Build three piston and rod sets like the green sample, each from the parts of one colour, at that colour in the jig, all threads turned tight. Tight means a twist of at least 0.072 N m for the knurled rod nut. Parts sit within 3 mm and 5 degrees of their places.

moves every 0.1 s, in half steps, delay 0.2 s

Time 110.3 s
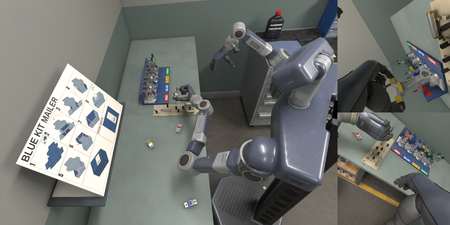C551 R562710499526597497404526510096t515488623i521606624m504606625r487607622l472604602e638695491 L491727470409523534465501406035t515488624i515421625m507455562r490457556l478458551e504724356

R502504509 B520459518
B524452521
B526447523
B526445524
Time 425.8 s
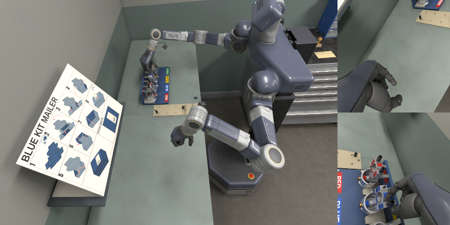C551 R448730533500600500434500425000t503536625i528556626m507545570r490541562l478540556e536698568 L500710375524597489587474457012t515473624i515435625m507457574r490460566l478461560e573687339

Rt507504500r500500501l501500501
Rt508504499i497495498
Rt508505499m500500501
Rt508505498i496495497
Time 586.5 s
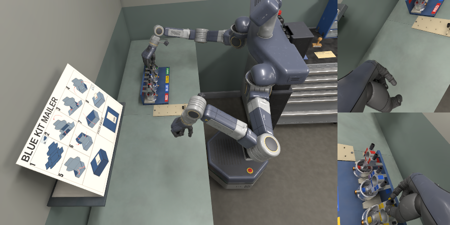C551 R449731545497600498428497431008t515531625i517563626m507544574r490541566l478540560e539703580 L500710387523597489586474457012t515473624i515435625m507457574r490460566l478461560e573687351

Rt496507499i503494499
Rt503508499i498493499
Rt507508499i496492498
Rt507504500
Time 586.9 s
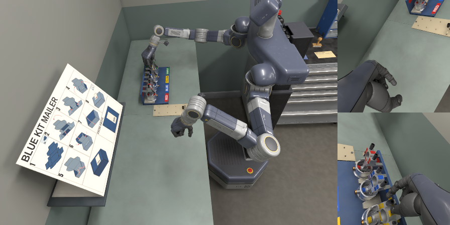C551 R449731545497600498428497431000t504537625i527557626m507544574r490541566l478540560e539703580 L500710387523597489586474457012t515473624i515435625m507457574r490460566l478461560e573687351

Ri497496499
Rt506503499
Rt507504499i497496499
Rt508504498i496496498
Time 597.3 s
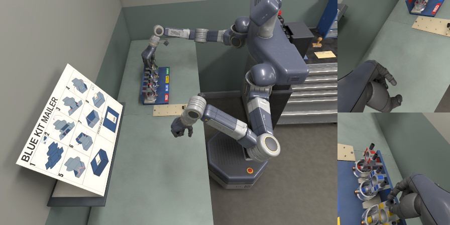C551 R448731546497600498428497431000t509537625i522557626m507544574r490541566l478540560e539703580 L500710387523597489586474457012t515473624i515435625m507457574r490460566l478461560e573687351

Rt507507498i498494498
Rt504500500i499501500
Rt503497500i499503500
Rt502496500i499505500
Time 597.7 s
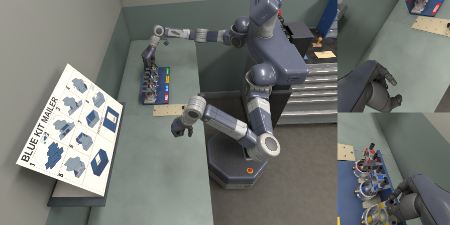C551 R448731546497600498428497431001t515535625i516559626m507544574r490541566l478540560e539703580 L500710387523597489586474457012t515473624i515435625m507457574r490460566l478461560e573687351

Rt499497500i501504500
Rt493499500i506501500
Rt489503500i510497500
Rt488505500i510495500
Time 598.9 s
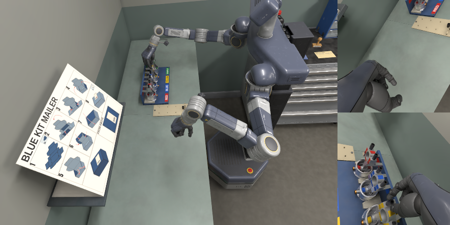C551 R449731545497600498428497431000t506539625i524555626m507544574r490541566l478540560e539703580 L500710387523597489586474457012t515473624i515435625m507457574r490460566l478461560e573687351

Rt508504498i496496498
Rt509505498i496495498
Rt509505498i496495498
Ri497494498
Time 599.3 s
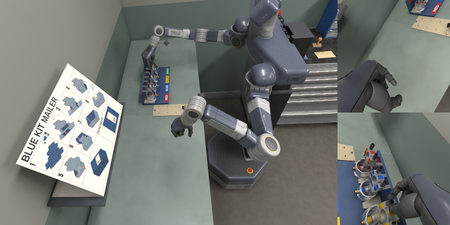C551 R448731546497600498428497431000t509537625i521558626m507544574r490541566l478540560e539703580 L500710387523597489586474457012t515473624i515435625m507457574r490460566l478461560e573687351

Rt506507498
Rt504499500i499502500
Rt503496500i499505500
Rt502496500i500505500
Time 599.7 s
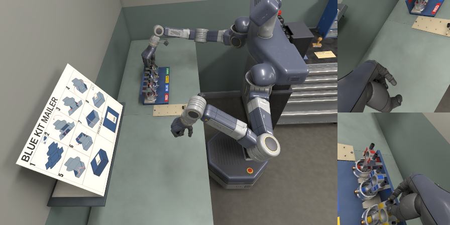C551 R448731546497600498428497431001t514535625i516559626m507544574r490541566l478540560e539703580 L500710387523597489586474457012t515473624i515435625m507457574r490460566l478461560e573687351

Rt496498500i504503500
R503500500t491501500i509499500
Rt488504500i511496500
Rt491506500i508494500
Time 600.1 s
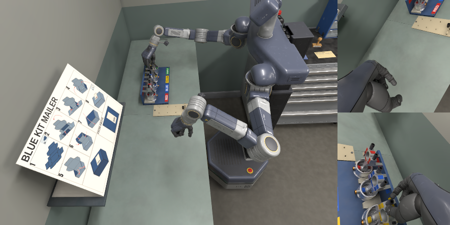C551 R449731545497600498428497431007t514531625i518563626m507544574r490541566l478540560e539703580 L500710387523597489586474457012t515473624i515435625m507457574r490460566l478461560e573687351

Rt497507500i502494500
Rt503508499i497492499
Rt507508499i496492498
Rt507505500i497495499
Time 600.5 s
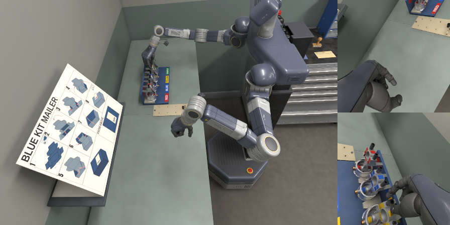C551 R449731546497600498428497431000t504538625i527557626m507544574r490541566l478540560e539703580 L500710387523597489586474457012t515473624i515435625m507457574r490460566l478461560e573687351

Rt506503500i497496499
Rt507503499
Ri496496498
Rt508504499i496496498
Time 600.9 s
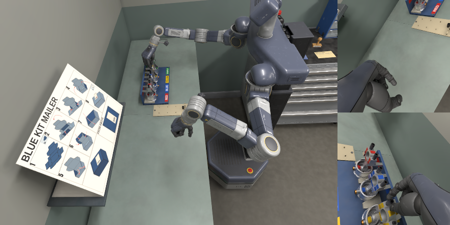C551 R449731546497600498428497431000t507539625i524556626m507544574r490541566l478540560e539703580 L500710387523597489586474457012t515473624i515435625m507457574r490460566l478461560e573687351

Rt508504498i495496497
Rt509505498i496495498
Rt509506498i497495498
Rt509506498
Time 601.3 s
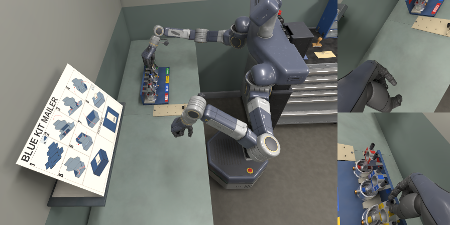C551 R449731545497600498428497431000t509537625i519558626m507544574r490541566l478540560e539703580 L500710387523597489586474457012t515473624i515435625m507457574r490460566l478461560e573687351

Rt506499500i498501500
Rt506495500i499504500
Rt504495500i499505500
Rt499497500i502504500
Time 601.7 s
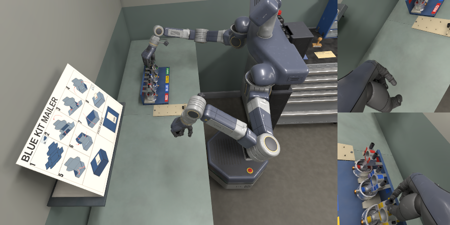C551 R448731546497600498428497431002t514535625i516559626m507544574r490541566l478540560e539703580 L500710387524597489586474457012t515473624i515435625m507457574r490460566l478461560e573687351

Rt492499500i507501500
Rt489503500i511497500
Rt489506500i510495500
Rt495507500i505494500
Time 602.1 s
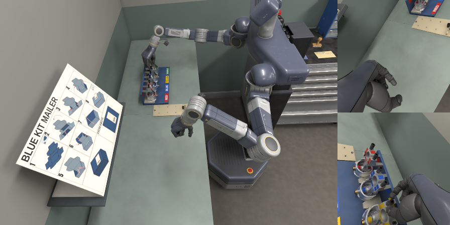C551 R449731545497600498428497431007t512531625i520563626m507544574r490541566l478540560e539703580 L500710387523597489586474457012t515473624i515435625m507457574r490460566l478461560e573687351

Rt501508500i499493499
Rt506508499i496491498
Rt507505500i496494499
hold
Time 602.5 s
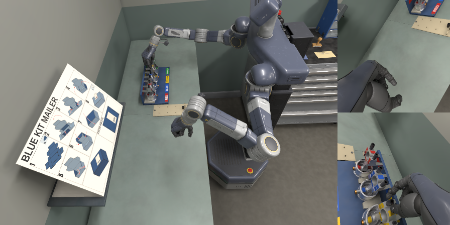C551 R449731546497600498428497431000t505539625i526556626m507544574r490541566l478540560e539703580 L500710387523597489586474457012t515473624i515435625m507457574r490460566l478461560e573687351

Rt506503499i497496498
Rt507504499i497496498
Rt508504499i496496498
Rt509504498i496496498
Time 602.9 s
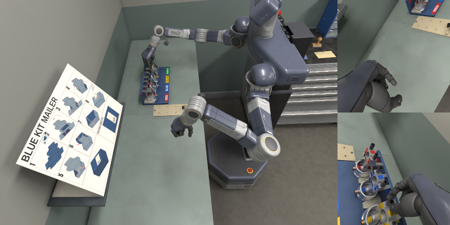C551 R449731545497600498428497431000t507539625i523555626m507544574r490541566l478540560e539703580 L500710387523597489586474457012t515473624i515435625m507457574r490460566l478461560e573687351

Ri496496498
Rt510505498i496495498
Rt510506499
Rt507499500i497501500
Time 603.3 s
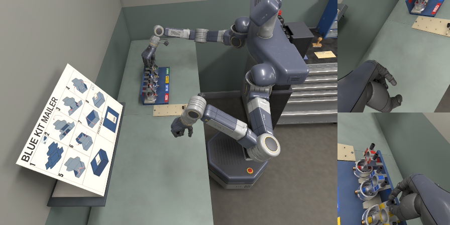C551 R449731545498600498428497431000t509536624i519557626m507544574r490541566l478540560e539703580 L500710387523597489586474457012t515473624i515435625m507457574r490460566l478461560e573687351

Rt506497500i499503500
Rt505495500i499505500
Rt501497500i501504500
Rt495499500i505502500
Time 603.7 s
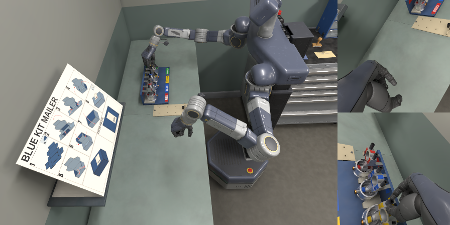C551 R448731546497600498428497431003t514534625i515560626m507544574r490541566l478540560e539703580 L500710387524597489586474457012t515473624i515435625m507457574r490460566l478461560e573687351

Rt490502500i510499500
Rt488505500i511495500
Rt492506500i507494500
Rt498507500i501493499
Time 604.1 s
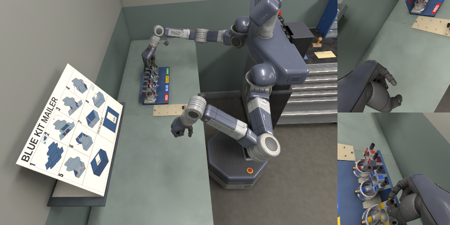C551 R449731546497600498428497431006t509532625i523562626m507544574r490541566l478540560e539703581 L500710387523597489586474457012t515473624i515435625m507457574r490460566l478461560e573687351

Rt505508500i497492499
Rt507508499i496492498
Rt507504500i497496499
Ri497496498
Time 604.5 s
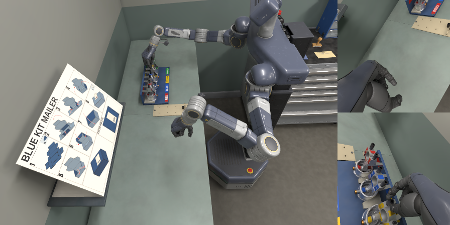C551 R449731546497600498428497431000t506539625i526555626m507544574r490541566l478540560e539703580 L500710387523597489586474457012t515473624i515435625m507457574r490460566l478461560e573687351

Rt506503499i496497498
Rt507504498
Rt509504498i496497498
Ri496496499
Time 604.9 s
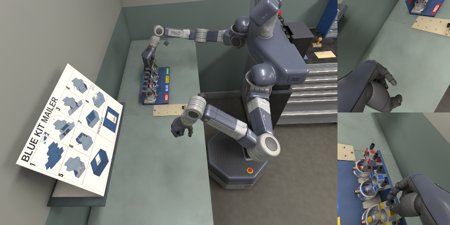C551 R449731545497600498428497431000t507539625i523556626m507544574r490541566l478540560e539703580 L500710387523597489586474457012t515473624i515435625m507457574r490460566l478461560e573687351

Rt510505499i495496499
Rt509506499
Rt509506498
Rt507505498i500495498
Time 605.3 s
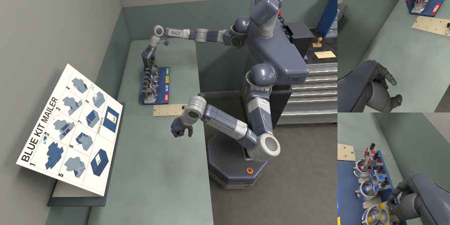C551 R449731545497600498428497431000t510536625i517558626m507544574r490541566l478540560e539703580 L500710387523597489586474457012t515473624i515435625m507457574r490460566l478461560e573687351

Rt505500499i500500499
Rt504495500i499505500
hold
hold
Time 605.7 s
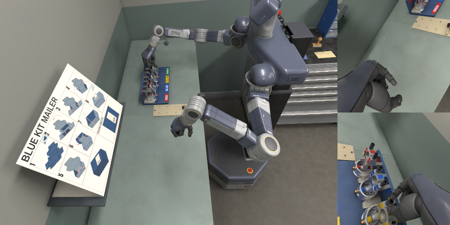C551 R448731546497600498428497431002t514535624i516560626m507544574r490541566l478540560e539703580 L500710387524597489586474457012t515473624i515435625m507457574r490460566l478461560e573687351

hold
Rt499499500
Rt500501500
Rt499500500
Rt499499500i500500499
hold
R503492500t499497500i500502499
R507474496500498500500
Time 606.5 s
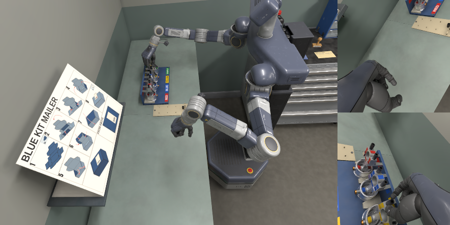C551 R449731546497600498428497431008t516531624i515563626m507544574r490541566l478540560e539703580 L500710387523597489586474457012t515473624i515435625m507457574r490460566l478461560e573687351

R519464486500494500500i500502500
R550482459500484500500
R575504437500476500500
R584514426502474499500e526530509
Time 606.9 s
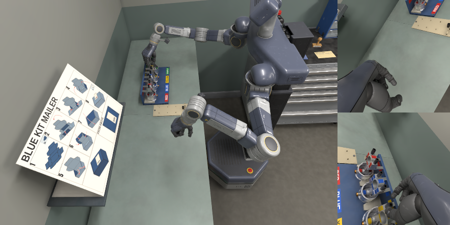C551 R451726543497600498430497429011t515528624i515565625m507544574r490541566l478540560e539701581 L500710387523597489586474457012t515473624i515435625m507457574r490460566l478461560e573687351

R586516422502472499500e521526506
R585520421500472500500e518530500
R582524420500470500500e512530492
R576526417502470499500e502524487
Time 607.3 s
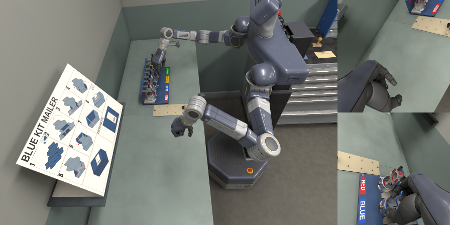C551 R469729526498600499446497416011t515528624i515565625m507544574r490541566l478540560e545708583 L500710387523597489586474457012t515473624i515435625m507457574r490460566l478461560e573687351

R571530414500468497500
R564536412500468497500
R557542410502468499500
R549548407500466500500
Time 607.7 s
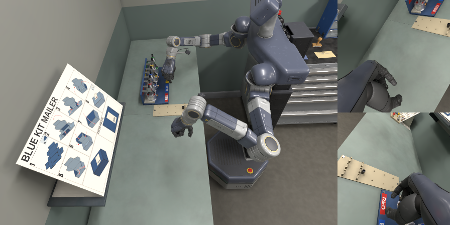C551 R485736508499600499467498406011t515528624i515565625m507544574r490541566l478540560e546714581 L500710387523597489586474457012t515473624i515435625m507457574r490460566l478461560e573687351

R543552407500466500500e472516456
R539554410502466499500e469510453
R534550420500470500500e472512453
R524546445500480500500
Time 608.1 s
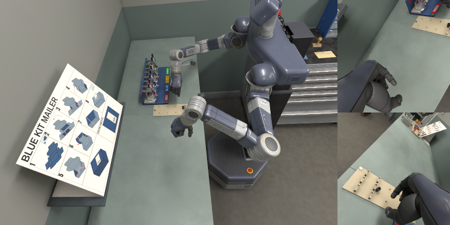C551 R494745490499600500489500401011t515528624i515565625m507544574r490541566l478540560e541719572 L500710387523597489586474457012t515473624i515435625m507457574r490460566l478461560e573687351

R513536470500488500500
R506520489
hold
hold
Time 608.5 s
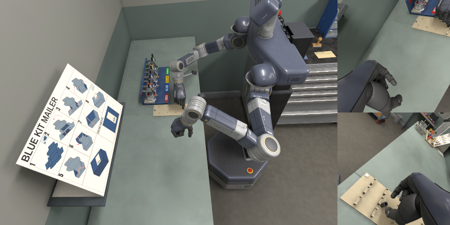C551 R500756476500600501507501400011t515528624i515565625m507544574r490541566l478540560e537721564 L500710387523597489586474457012t515473624i515435625m507457574r490460566l478461560e573687351

hold
R501512504
R500528506497502500500
R500534503
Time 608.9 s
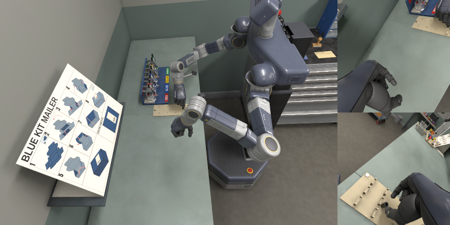C551 R500756476500600500507500400011t515528624i515565625m507544574r490541566l478540560e537722564 L500710387523597489586474457012t515473624i515435625m507457574r490460566l478461560e573687351

R501530502500500500500
R501516502
hold
hold
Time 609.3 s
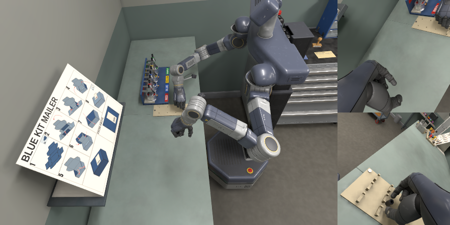C551 R499763476500600500506500400011t515528624i515565625m507544574r490541566l478540560e540725563 L500710387523597489586474457012t515473624i515435625m507457574r490460566l478461560e573687351

R504500502
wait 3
Rt500506500i500496500
hold
Ri500496500
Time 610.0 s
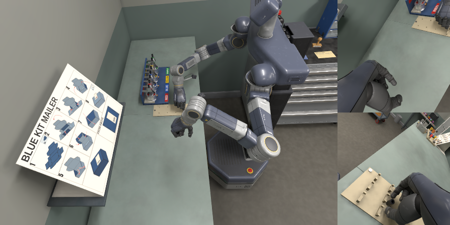C551 R499764476500600500506500400011t515528624i515565625m507544574r490541566l478540560e540725563 L500710387523597489586474457012t515473624i515435625m507457574r490460566l478461560e573687351

Rt500505500i500496500
Rt500504500i501496500
Rt500503500i500498500
Rt500504499i500496499l501500499
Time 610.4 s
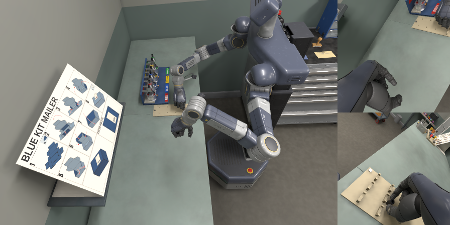C551 R499764476500600500506500400003t515534625i515561625m507544574r490541566l478540560e540725563 L500710387523597489586474457012t515473624i515435625m507457574r490460566l478461560e573687351

Rt501505498i501495498m499500497r500500497l501500498
Rt501507498i501493498l501500497
Rm500500497r500500497
Rm500500497r500500497l500500498
